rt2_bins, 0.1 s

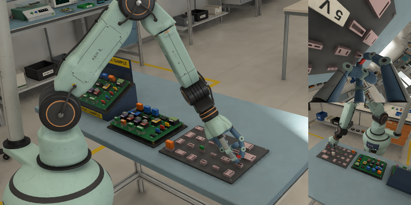R 358 -357 31, 6 -57 -82, 9 -81 58, 27, tips 0 29 103, 16 9 148, -14 7 147. Base. Camera -528 -937 740, 62 66 -43, 69 -72 -9

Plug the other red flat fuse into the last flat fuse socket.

0 128 128 131 128 128 128 234 128 128 128 128 128 128 128 128 128 128 128 128
